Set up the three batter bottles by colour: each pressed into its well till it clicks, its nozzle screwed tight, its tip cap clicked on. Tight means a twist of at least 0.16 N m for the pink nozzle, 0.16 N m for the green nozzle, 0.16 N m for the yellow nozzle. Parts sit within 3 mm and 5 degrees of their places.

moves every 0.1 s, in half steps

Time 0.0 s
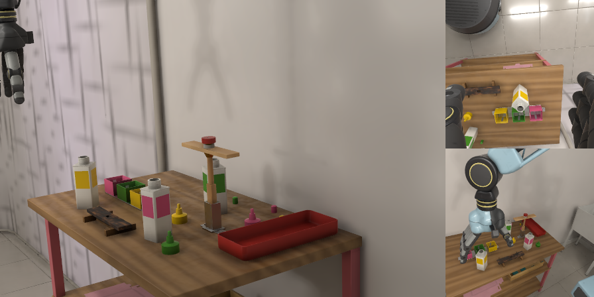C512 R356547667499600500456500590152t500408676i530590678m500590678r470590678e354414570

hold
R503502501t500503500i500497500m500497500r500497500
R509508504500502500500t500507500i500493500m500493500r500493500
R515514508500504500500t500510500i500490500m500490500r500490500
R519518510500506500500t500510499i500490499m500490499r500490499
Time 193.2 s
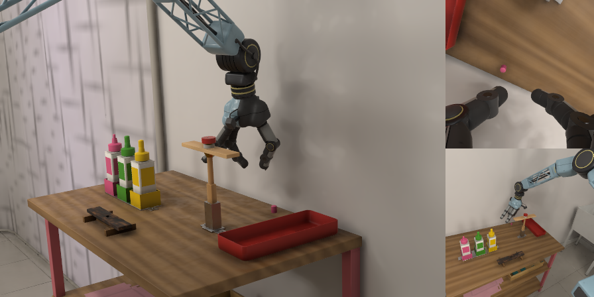C512 R509598655510598518414499551033t500470676i530622660m500527678r470615665e437471567

R534548487503518496500
R532548488504518498500
R526548493504516498500r500505496
R521544498503512496500r500505496
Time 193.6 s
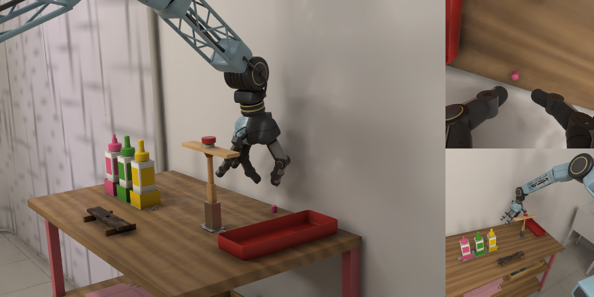C512 R516608653514597519422499562033t500470676i530622660m500527678r470619662e440478569

R513538500501508497500r500505496
R508530503501506497500r500504496
R504516503
hold
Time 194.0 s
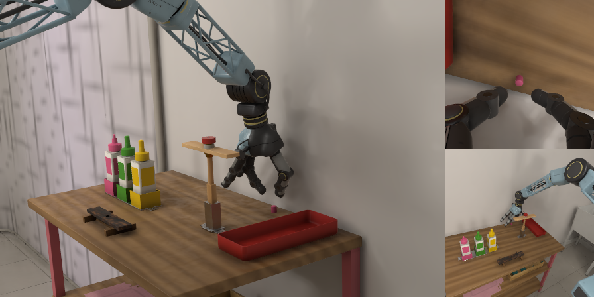C512 R518615653516597519425500566033t500470676i530622660m500527678r470623658e441482571

R500498500500500500500
hold
R500502500
R503512501
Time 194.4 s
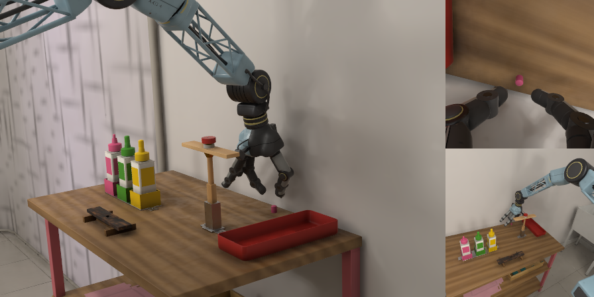C512 R518615653516597519425500566033t500470676i530622660m500527678r470624657e441482571

R505526502
R507540505
R506544506t500502500i500503497m500498500
R506536506t500501500
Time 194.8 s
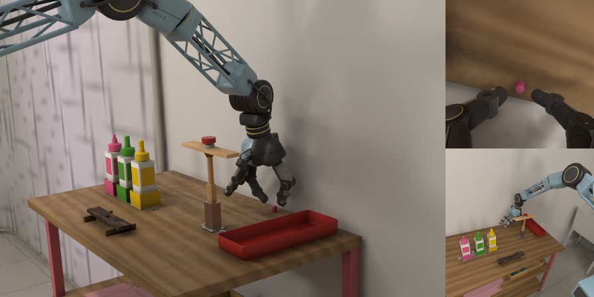C512 R519622654515597518425500566033t500471676i530621660m500527678r470624657e442488573

R505526504t500504499i500501499m500493498r500496504
R504516503t500502500i500504497m500499500r500501500
R503510501t500503499i500503497m500496499r500499501
R500506500t500500501i500504496m500502501r500501499
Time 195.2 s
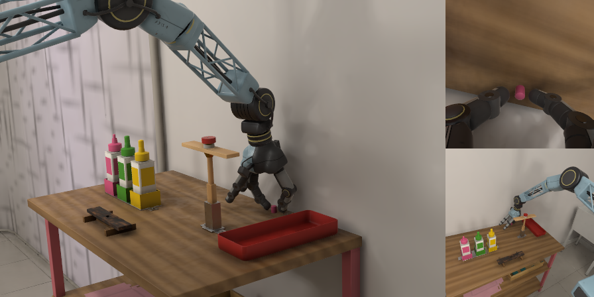C512 R520626655516597519425500566026t500473675i530622659m500523677r470623658e443492574

Rr500502498
Rt500500501m500500501r500503497
Rt500504500m500496500
Rt500507500m500492500
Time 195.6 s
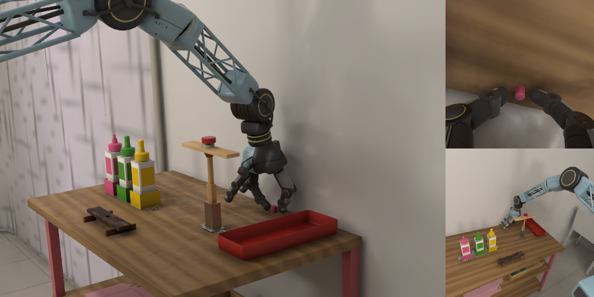C512 R520626655516597518425500566025t500474676i530624657m500523678r470622659e443492574

Rt500510500m500495500
Rt500505500m500495500r500503497
Rt500505500m500495500
Rt500502499m500498499
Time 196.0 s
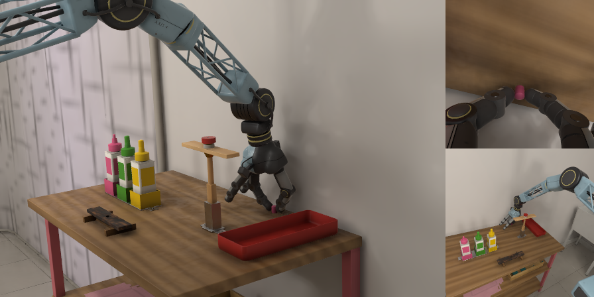C512 R520626655516597518425500566013t500480676i530625657m500516678r470621660e443492574

Rt500505498i500496504m500494497r500501499
Rt500505498i500493506m500493497r500497503
Ri500493506r500494504
Ri500492506r500494505
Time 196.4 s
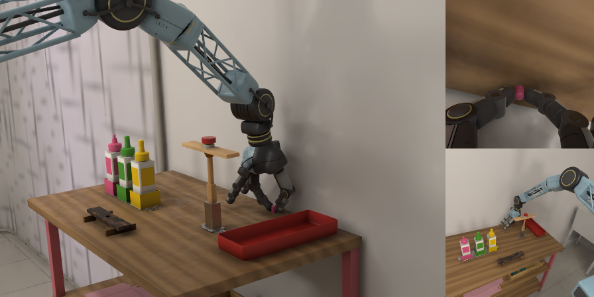C512 R520626655516597518425500566010t500481675i530619662m500515677r470617663e443492574

Ri500492506r500494504
Ri500492506r500492505
R499498498i500492505r500496502
R495476496i500493504
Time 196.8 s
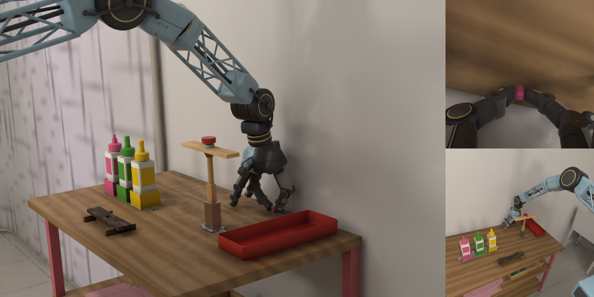C512 R520626655516597518425500566010t500481675i530610668m500515677r470605672e443492574

R493448490i500495503m500496499
R487414484t500503499i500496502r500508495
R483396480i500500499m500497499r500509493
R475386486i500503498r500509493
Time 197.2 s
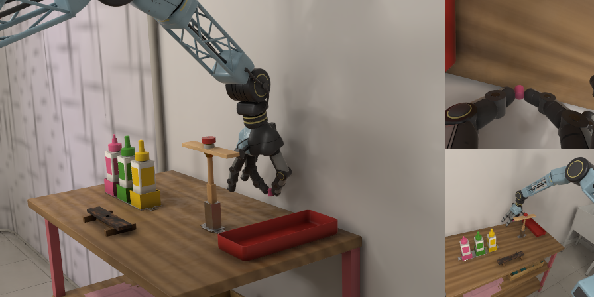C512 R518611652516597519425500566010t500482675i530604672m500516678r470608670e440478570

R464388496i500505497r500508494
R443406521m500496498r500507495
R423428543498504501500i500501500m500495498r500506496
R409444559498516501500t500504499i500498501m500494498r500503498
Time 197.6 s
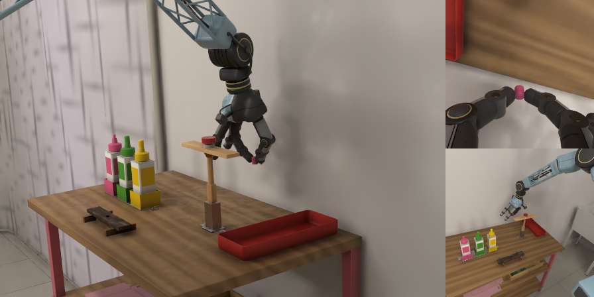C512 R507591655516597519425500566010t500482675i530609669m500516678r470613667e431462569

R407448563500528500500i500495503r500500499
R405458564500538500500i500494503r500498501
R404470567501546502500i500495503m500494498r500498502
R407480567498548501500i500496502m500493498r500493504
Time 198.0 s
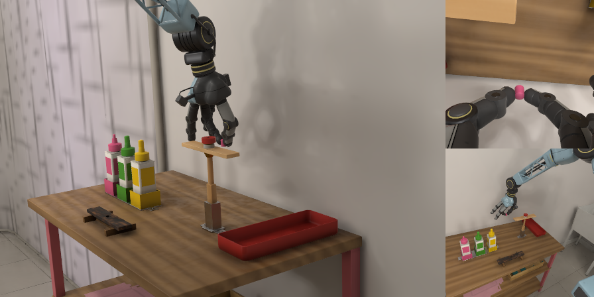C512 R487582668520597515445499583010t500482676i530603672m500516678r470612667e414451582

R411482563498548501500
R410484561500552500500
R410484561500556500500i500499501r500494503
R408484565500558500500
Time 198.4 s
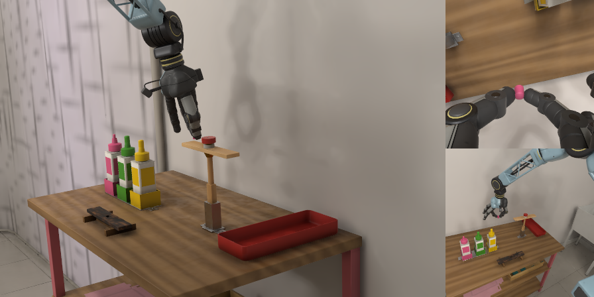C512 R468579681524597506480499598010t500482676i530601673m500515678r470604671e396450596

R404484567500562500500
R402484567499564498500
R400482571499564498500
R400482571500564500500
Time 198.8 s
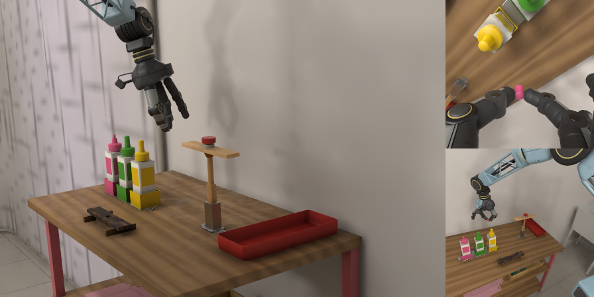C512 R447575695524597495525499597010t500482676i530600674m500515678r470601673e379454610

R402484567500562500500
R404484567500558500500
R400484568500554500500
R402484567500550500500
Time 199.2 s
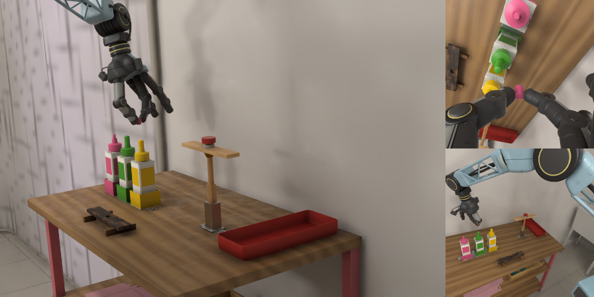C512 R427572709519597485563499577010t500482676i530600674m500515678r470601673e368464621

R406486566500544500500
R423502552500536500500
R449526532501524502500
R475534513501514502500
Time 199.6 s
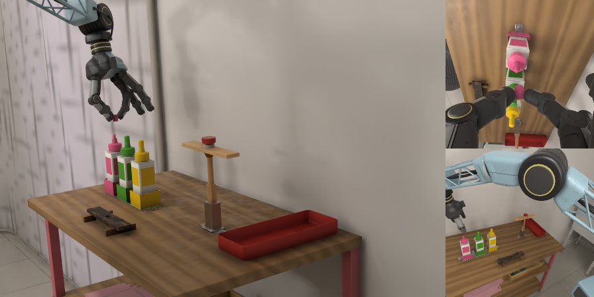C512 R410572720515597480582499558010t500482676i530600674m500515678r470601673e362475628

R492520502
Rt500503499i500502499m500496498r500501500
Ri500505497m500497499r500504498
Ri500507496r500506497
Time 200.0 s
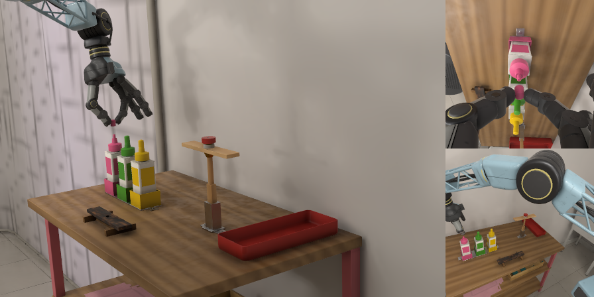C512 R409575720514597480583500556010t500482676i530602673m500516678r470602673e361476629

Rt500502499i500507496r500506496
Ri500505497r500505497
R501504497
R503508496
